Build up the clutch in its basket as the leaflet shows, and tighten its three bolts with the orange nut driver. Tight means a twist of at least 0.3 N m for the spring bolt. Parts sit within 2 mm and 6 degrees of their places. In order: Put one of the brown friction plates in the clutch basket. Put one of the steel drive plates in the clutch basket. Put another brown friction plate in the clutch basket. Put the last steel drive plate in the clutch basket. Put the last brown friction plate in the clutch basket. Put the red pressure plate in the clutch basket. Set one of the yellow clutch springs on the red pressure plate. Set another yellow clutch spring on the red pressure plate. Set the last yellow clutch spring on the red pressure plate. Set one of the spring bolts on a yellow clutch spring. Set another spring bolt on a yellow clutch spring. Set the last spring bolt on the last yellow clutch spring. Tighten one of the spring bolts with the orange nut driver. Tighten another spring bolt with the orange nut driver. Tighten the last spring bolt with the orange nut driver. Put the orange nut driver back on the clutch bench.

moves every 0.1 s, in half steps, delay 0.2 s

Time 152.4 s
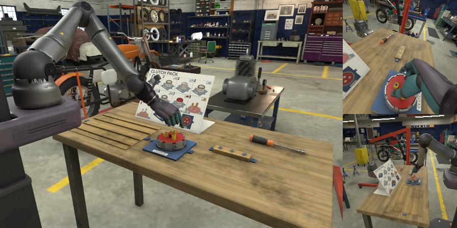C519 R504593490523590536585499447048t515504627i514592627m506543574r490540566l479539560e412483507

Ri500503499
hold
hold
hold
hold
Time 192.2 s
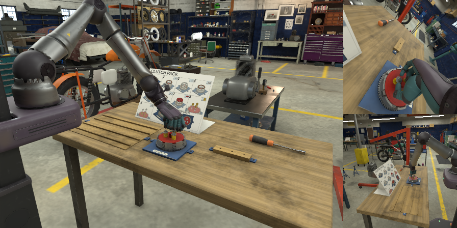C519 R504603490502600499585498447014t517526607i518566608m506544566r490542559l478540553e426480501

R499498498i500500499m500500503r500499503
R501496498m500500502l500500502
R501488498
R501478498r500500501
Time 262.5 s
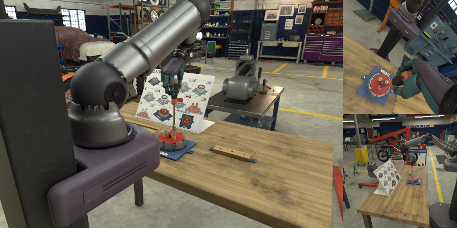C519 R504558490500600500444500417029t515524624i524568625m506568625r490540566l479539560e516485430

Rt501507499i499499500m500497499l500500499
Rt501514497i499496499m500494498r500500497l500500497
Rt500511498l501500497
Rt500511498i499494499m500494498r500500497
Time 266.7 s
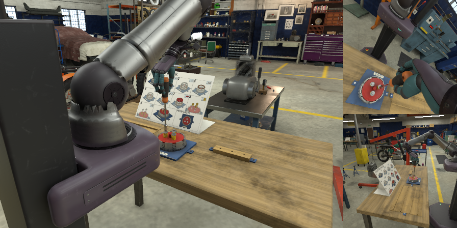C519 R495555486500600502436501423025t514526624i524566625m506566625r490543556l478542551e516478424

R501500496
R501502496
hold
R501502496500504500500
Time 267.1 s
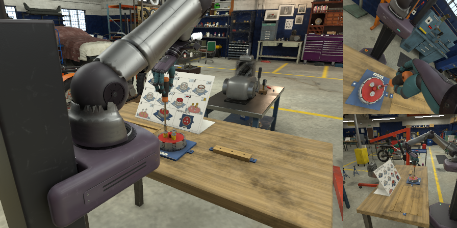C519 R495555486499600501436500424025t514526624i524566625m506566625r490543556l478542551e516478425

R499502498500532500500
R499500496500564500500
R501500496502588501500
R501498496502600501500
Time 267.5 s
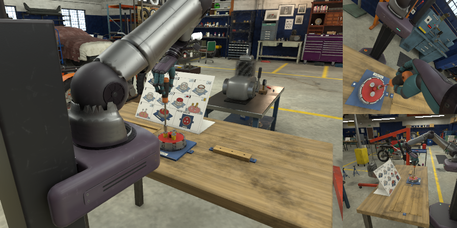C519 R495556486499600501433500426024t514526624i524566625m506566625r490543556l478542551e516478424

R501498498502604501500
R499498498499604502500
R499498498501606502500
R499500498501606502500
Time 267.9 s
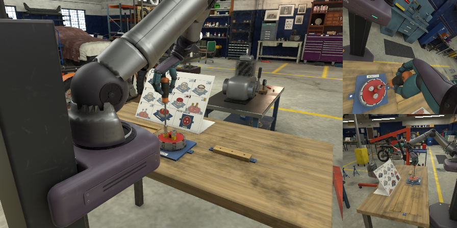C519 R495556486500600501405501468024t514526624i524566625m506566625r490543556l478542551e520473415

R501498496502606501500
R501498496500606500500
R501498498500604500500
R501498498501604502500
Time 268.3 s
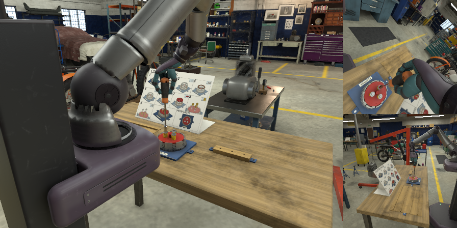C519 R495556486500600501403500525024t514526624i524566625m506566625r490543556l478542551e518464403

R501498498502606501500
R501498498502606501500
R501500498500606500500
R501500498500602500500t503515496
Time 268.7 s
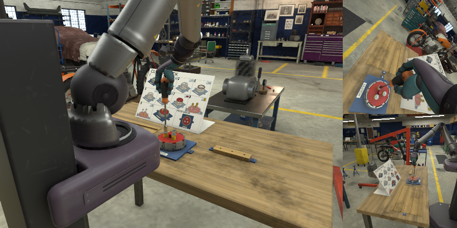C519 R495556486500600501433500574024t513526624i524566625m506566625r490543556l478542551e509454395

R501500498502590501500
R501498498502576499500
R501498498502566499500
R501498498501558498500e403484517
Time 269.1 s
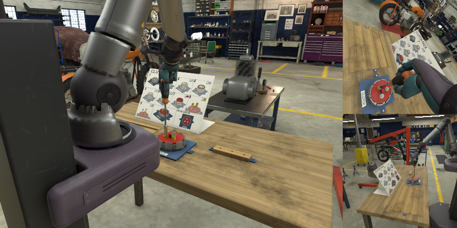C519 R494556486500600500482500598024t514526624i524566625m506566625r490543556l478542551e493446394

R501498498500552500500
R501498498502550501500
R501498498502548501500
R501496498502546501500
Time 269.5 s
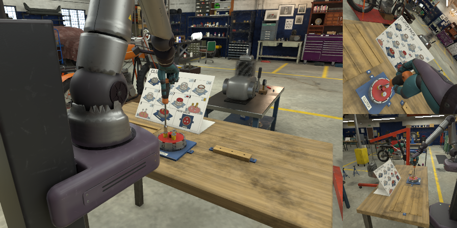C519 R495556486501600500516500599024t514526624i524566625m506566625r490543556l478542551e478443397

R501496498500546500500e402508521
R501496498500548500500
R502498499501558498500e392522526
R502498499501570498500
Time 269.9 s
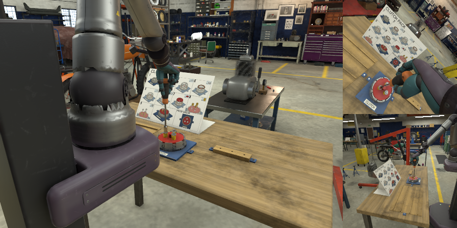C519 R494557486500600500541500591024t514526624i524566625m506566625r490543556l478542551e463443400

R502498499501580498500e378542533
R502496499501594498500
R502496499501614498500e376572553
R501496498501632498500
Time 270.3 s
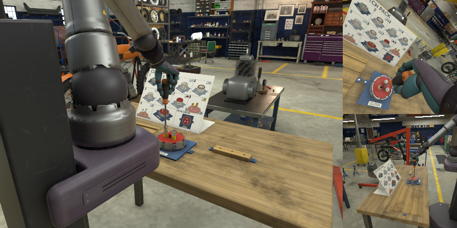C519 R495557486500600499569501572024t514526624i524566625m506566625r490543556l478542551e446447405

R500498500501642498500
R498498499501646498500
R499500498500648500500
R499500496499648502500
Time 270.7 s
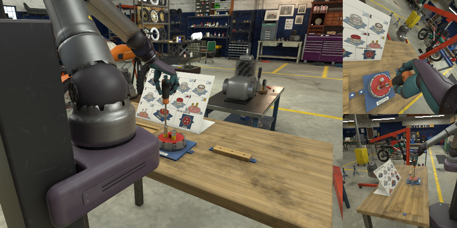C519 R495557486500600500599500514025t514526624i524566625m506566625r490543556l478542551e428460415

R499502496499648502500
R499502496499648504500
R499502496499648504500
R499502496499648504500
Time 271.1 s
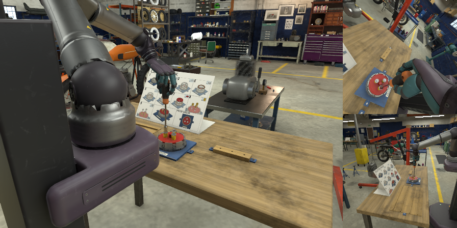C519 R495557486500600501578500438025t514526624i524566625m506566625r490543556l478542551e426475431

R501502496499648504500
R501502496498622506500
R501502496500580506500
hold
